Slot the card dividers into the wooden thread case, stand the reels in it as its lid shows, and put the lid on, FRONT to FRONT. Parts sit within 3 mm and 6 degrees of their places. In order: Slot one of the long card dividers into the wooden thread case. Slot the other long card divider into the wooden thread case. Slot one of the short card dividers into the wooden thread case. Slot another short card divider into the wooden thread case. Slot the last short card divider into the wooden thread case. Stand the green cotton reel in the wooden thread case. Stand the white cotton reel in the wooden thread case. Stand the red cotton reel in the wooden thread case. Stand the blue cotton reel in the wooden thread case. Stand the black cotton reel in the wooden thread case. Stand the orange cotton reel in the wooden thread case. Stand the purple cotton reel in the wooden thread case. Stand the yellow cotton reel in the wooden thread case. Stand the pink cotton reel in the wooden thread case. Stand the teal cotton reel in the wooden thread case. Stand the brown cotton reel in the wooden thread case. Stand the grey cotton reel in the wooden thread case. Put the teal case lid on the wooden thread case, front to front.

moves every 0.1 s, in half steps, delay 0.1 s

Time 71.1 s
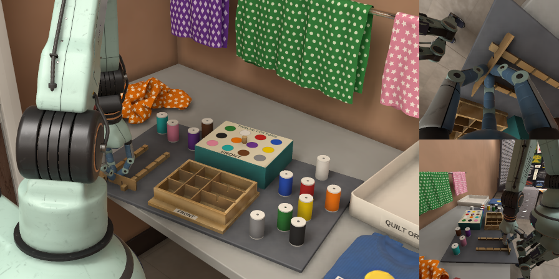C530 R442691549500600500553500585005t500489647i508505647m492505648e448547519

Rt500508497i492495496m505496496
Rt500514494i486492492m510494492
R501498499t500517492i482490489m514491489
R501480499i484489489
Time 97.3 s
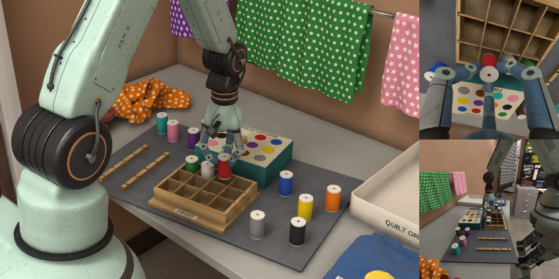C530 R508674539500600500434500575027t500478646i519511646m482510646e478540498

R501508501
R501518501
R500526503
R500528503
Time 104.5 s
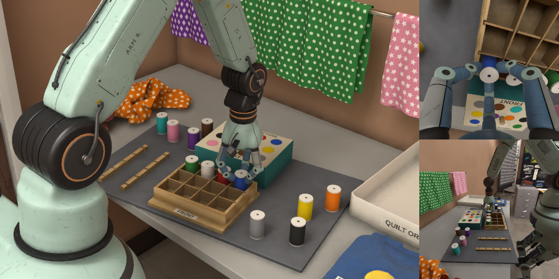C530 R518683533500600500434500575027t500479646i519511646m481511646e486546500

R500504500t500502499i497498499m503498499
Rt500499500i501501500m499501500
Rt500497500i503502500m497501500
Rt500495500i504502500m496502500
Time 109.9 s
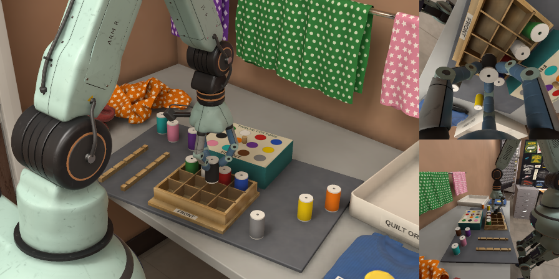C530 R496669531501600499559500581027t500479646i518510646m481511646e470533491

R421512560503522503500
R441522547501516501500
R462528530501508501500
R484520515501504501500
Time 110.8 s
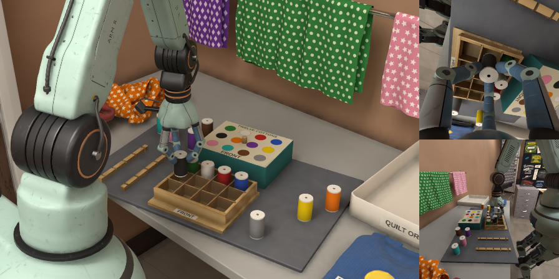C530 R482674541500600500569499573027t500479646i518510646m481511646e466536500

R500518500
R500526500
R500530500
R500530500
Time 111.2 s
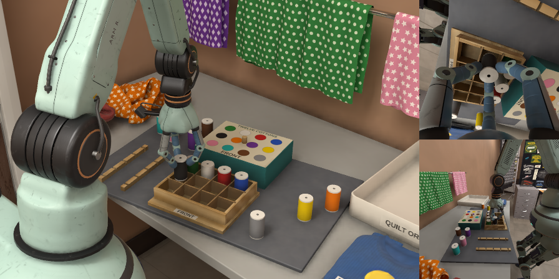C530 R482678541500600500569500573027t500479646i518510646m481511646e468539503

R500526500
R500518500
R500510500t500507497i490495496m510494495
Rt500503499i497498499m504498499
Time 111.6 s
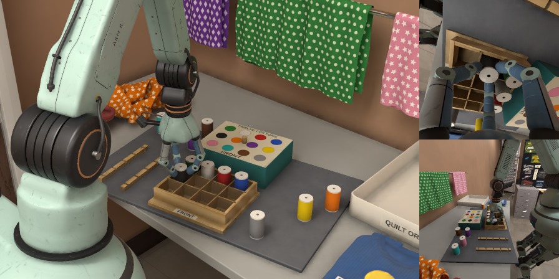C530 R482683541500600500569500573027t500479646i518510646m481511646e469542506

Rt500499500i501500500m499501500
Rt500497500i503502500m497502500
Rt500495500i504502500m495502500
Rt500494500i505503500m495503500
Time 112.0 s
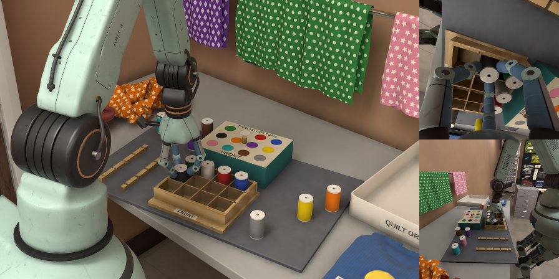C530 R482684541500600500569499573031t500476646i520512647m479512646e469542506

Rt500496500m497502500
hold
hold
hold
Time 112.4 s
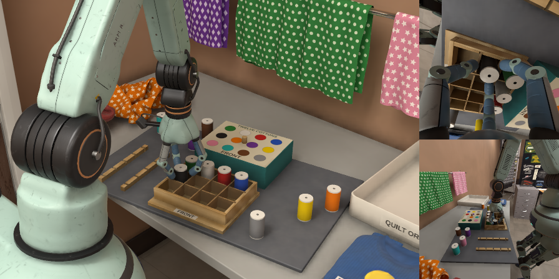C530 R482684541500600500569500573041t500472646i524514647m476514646e469542506

R500478500
R507454498t500498500i501501500m498501500
R531442493500506500500
R560442487499514501500
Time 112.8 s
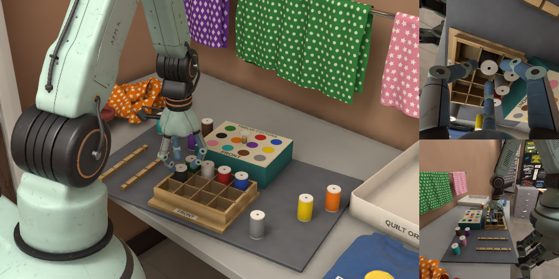C530 R485676541500600501570499572043t500470646i525515647m474515646e468537500

R584458482499522501500i501500500
R597478480500528500500
R604490478499532499500
R605496476499536499500
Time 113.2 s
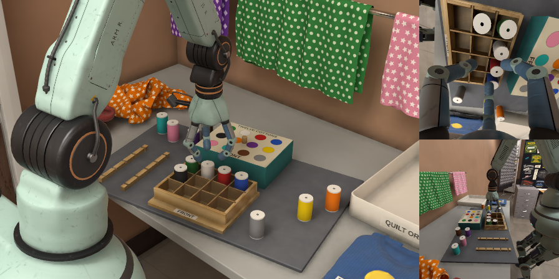C530 R505669536499600500583500556044t500470646i526515647m474515646e474537495

R604500478500538500500
R604502478500540500500
R605500477499542499500
R602500477500542497500
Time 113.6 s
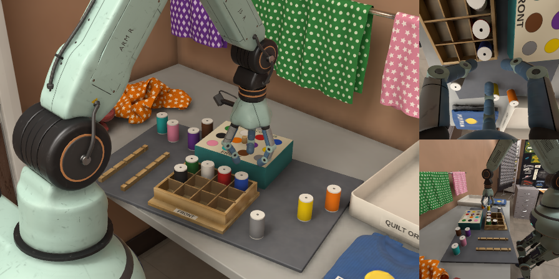C530 R528669532499600500596501529044t500470646i526515647m474515646e485541493

R602500477500542497500
R604500478499540499500
R607502478499538499500
R604506478501536499500
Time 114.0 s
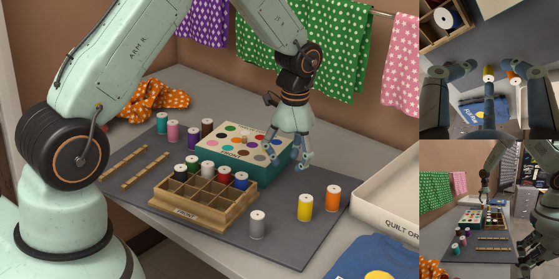C530 R550669527499600500600501499044t500470646i526515647m474515646e496549492

R597516480501530499500
R588528480500526497500
R562538486499520499500
R531538493500512500500
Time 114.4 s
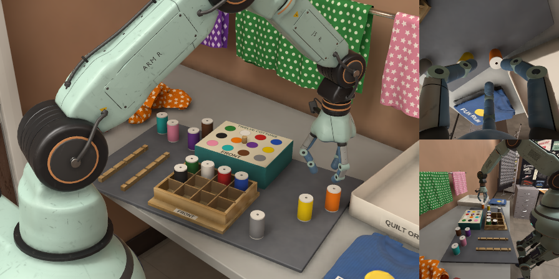C530 R568675523499600500598501479044t500470646i526515647m474515646e507559491

R510524498
hold
R500500500500500497500
hold
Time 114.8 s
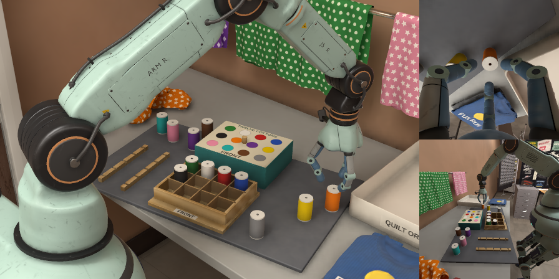C530 R570678522500600500597500477044t500470646i526515647m474515646e509562491

hold
R499514504
R500526506
R502532504
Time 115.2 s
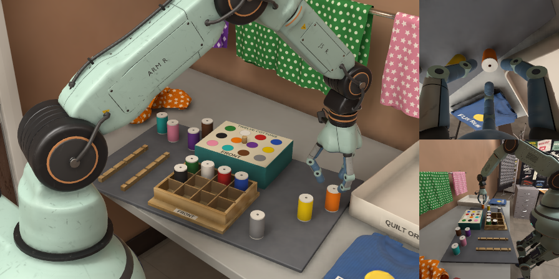C530 R570681523500600500597500477044t500470646i526515647m474515646e509563492

R500530503i499500500
R499522501t500504499i495497498m505497499
R500514500t500504500i496498500m504498500
Rt500504500i496498500m504498500
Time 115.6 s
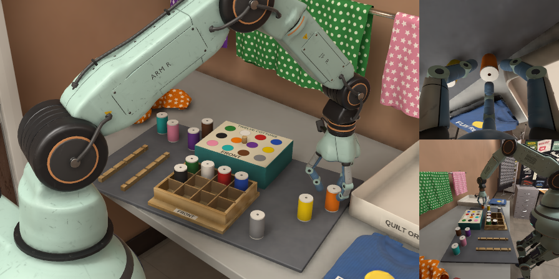C530 R570686523500600500597500477038t500472646i523513646m476514646e511566493

R500504500t500504501i497498501m503498501
Rt500504500i496498500m504498500
Rt500505500i496498500m504497500
Rt500505500i496497500m505497500
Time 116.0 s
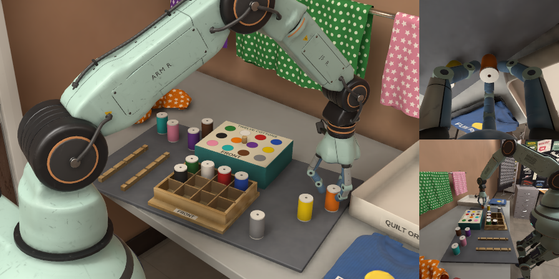C530 R570686523500600500597500477030t500477647i520511647m480512647e511566493

Rt500502500i499500500m500499500
R500498500t500503498i495497497m506497497
R500480500t500507496i489494494m511494494
R497458500t500511495i486492492m515492492
R485436502500504500500i487493494
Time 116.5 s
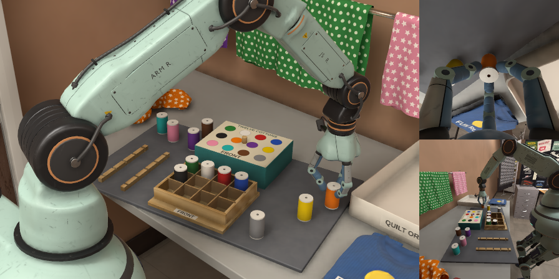C530 R570682523500600500597500477027t500478646i518510646m481511646e510564492

R468424503500510500500t500510496m513493494
R444430508500518500500
R421448512501526501500i487493494
R409470514500532503500
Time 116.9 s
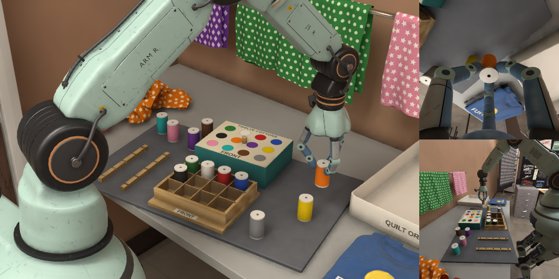C530 R558668525501600501594500465027t500479646i518510646m481511646e499550490

R402484516499536501500
R400494518499540501500
R402500516501542501500
R399502516501544501500
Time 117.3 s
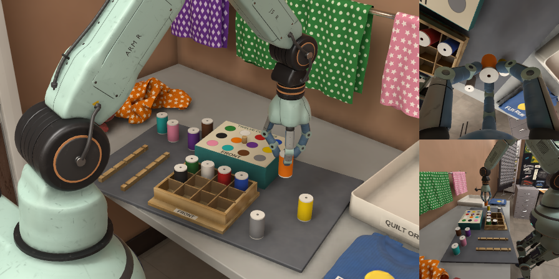C530 R537666528501600500579500439027t500479646i518510646m481511646e487541491

R399500516500544503500
R399500516500542503500
R399500516500542503500
R402500516501540501500
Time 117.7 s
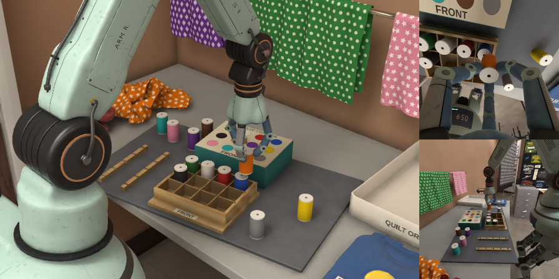C530 R514666532500600500556500417027t500479646i518510646m481511646e477536491

R403502515501538501500
R409514514499534501500
R420528514499528501500
R449538508501518501500
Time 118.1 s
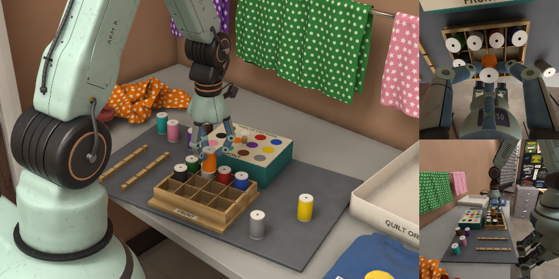C530 R495669535501600499534499406027t500479646i518510646m481511646e470534493

R478540504501512501500
R493524502
R499508501
hold
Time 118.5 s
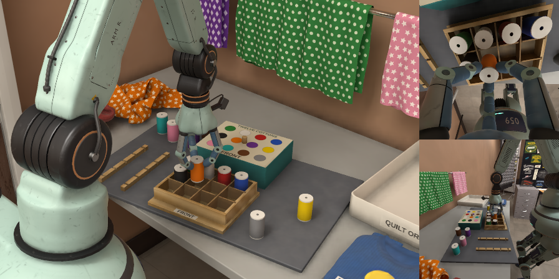C530 R492674535500600500529500404027t500479646i518510646m481511646e470536497

hold
R503508500
R503518500
R500528500
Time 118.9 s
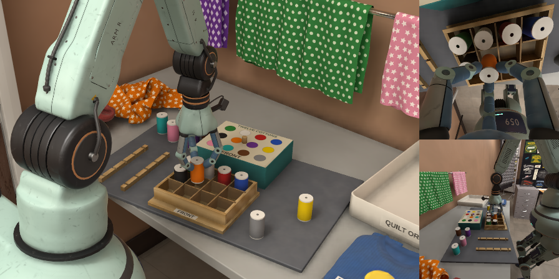C530 R492676535500600500529500404027t500479646i518510646m481511646e471537498

R500532500
R500530500
R500524500
R500518500
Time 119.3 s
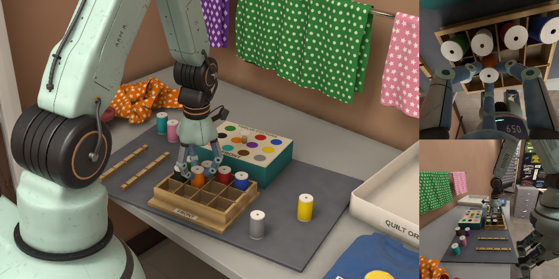C530 R492682535500600500529500404027t500479646i518510646m481511646e474541502

R500510500t500507497i490495496m510494496
Rt500503499i496498499m503498499
Rt500499500i501501500m499501500
Rt500497500i503501500m497502500
Rt500495500i504502500m496502500
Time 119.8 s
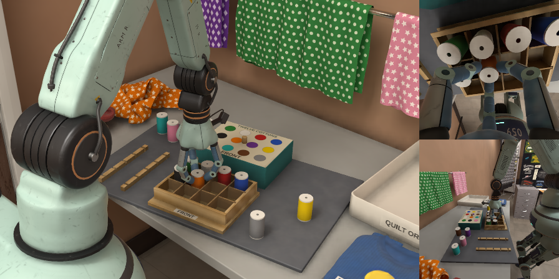C530 R492684535500600500529500404030t500477646i519511646m480512646e474542503

hold
Ri503502500
Rt500498500
Rm499501500
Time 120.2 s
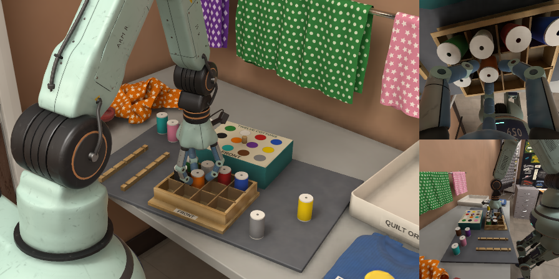C530 R492684535500600500529500404039t500472646i524513646m476514646e474542503

Ri501501500
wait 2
R500478500
R499456504t500498500i502501500m498501500
R497444530500496500500
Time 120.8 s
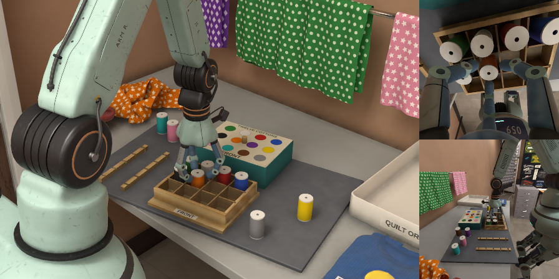C530 R492679536500600500529500404041t500472646i524514646m476514647e473539500

R496448561500492500500
R494466587499486501500
R492486601500480500500
R492498607500478500500
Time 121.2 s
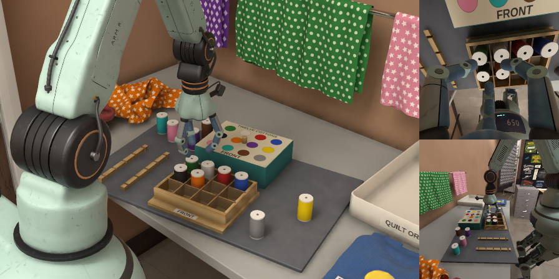C530 R491671553500600500539500408044t500470646i526515646m474515647e469540503

R492500607500478500500
R494502605501476501500
R494504605503476500500
R494510599503480500500
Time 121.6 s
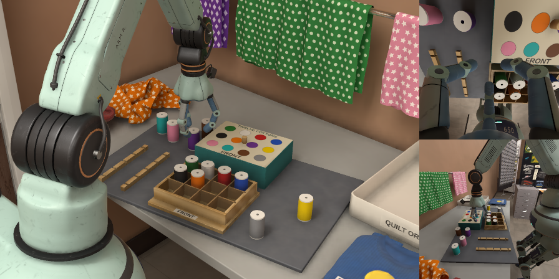C530 R489672576500600499554500416044t500470646i526515646m474515647e469550515

R492518592500484500500
R496528567500488500500
R498532538503492500500
R499520516
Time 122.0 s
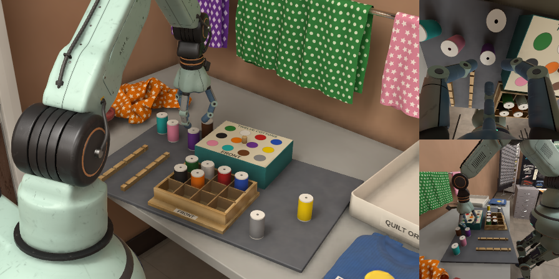C530 R488677590500600499562500422044t500470646i526515646m474515647e469561525

hold
hold
hold
hold
R501514501
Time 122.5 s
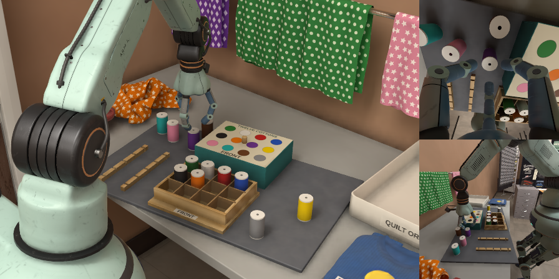C530 R488678591500600500562500422044t500470646i526515646m474515647e469561525

R503528503
R503532503
R501528501
R499522499t500503500i496498499m505497499
